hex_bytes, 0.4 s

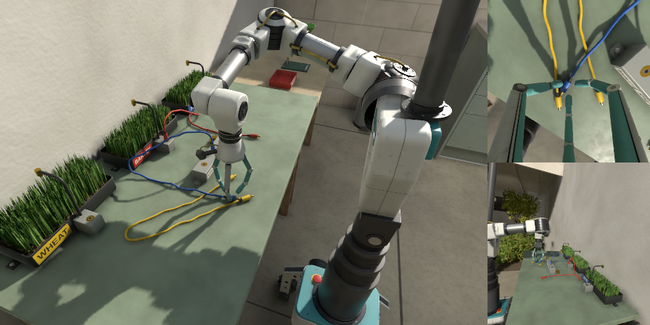R -28 642 619, 0 100 0, 13 0 99, 30, tips 0 -22 199, 19 11 200, -19 11 200. Base. Camera 666, 1 65 76, 100 -2 0

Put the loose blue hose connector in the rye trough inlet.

8007FE8698047F07F7E348008538007B77D98008447D37FF800800800
